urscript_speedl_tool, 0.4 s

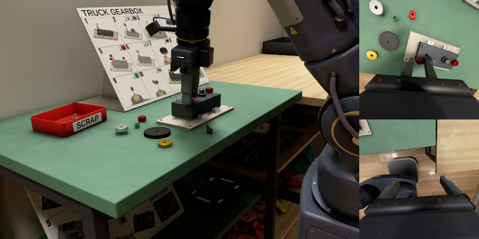R 383 45 946, 0 100 0, 62 0 78, 110. L 18 193 774, -4 98 19, 41 -16 90, 28. Camera 263, -1 31 95, 100 3 0

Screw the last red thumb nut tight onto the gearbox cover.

speedl(in_tool([0.000, 0.000, 0.000, 0.00, 0.00, 0.00]), a=5) # right
rq_move(0) # right
speedl(in_tool([0.006, -0.002, -0.092, 0.06, -0.03, -1.52]), a=5) # left
rq_move(189) # left
